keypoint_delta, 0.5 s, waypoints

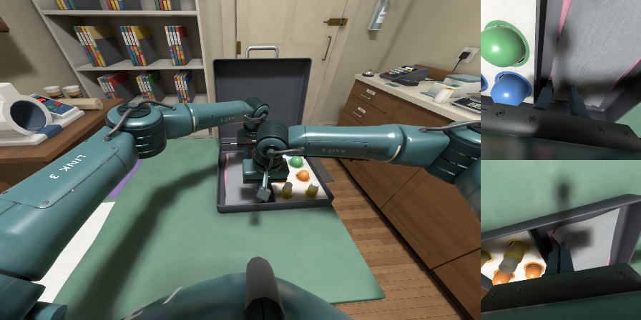R 60 383 318, -2 98 20, -100 -1 -6, 2. L 41 396 495, -2 98 20, -100 0 -7, 30. Base. Head 6 40. Camera 418, 0 65 76, 100 0 0

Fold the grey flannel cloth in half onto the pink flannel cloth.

R499500500497500500506500501 L504501500513500502493499502 B500500500
